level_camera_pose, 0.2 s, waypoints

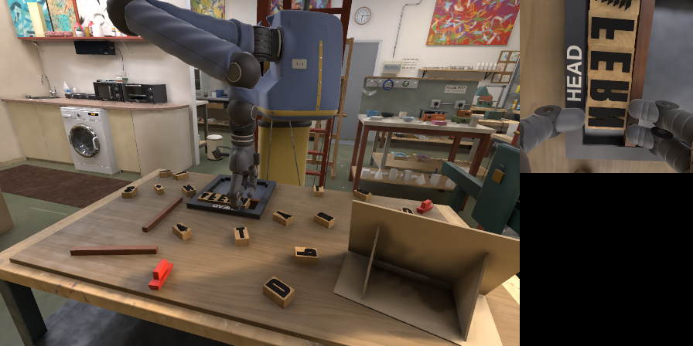R -43 346 663, 0 100 3, 24 -3 97, 44, tips 0 -34 159, 15 32 160, -15 33 161. Base. Camera 1266, 1 36 93, 100 -3 0
R489586416500600503524497597044t500500500i500500500m500500500 B500500500

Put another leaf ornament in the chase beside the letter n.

R489584415500600503527497596045i500501500
